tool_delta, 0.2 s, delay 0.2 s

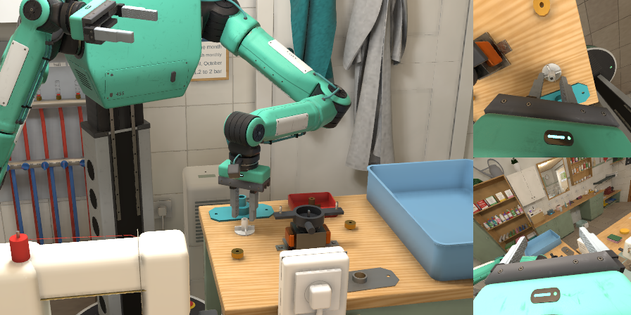R -187 229 1273, 96 7 -26, -27 17 -95, 110. L 17 686 1378, 0 100 -1, -90 0 43, 33. Base. Camera 733, 0 37 93, 100 0 0

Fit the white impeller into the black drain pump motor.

R500500500500500500500 L495499513499500500500 B500500500
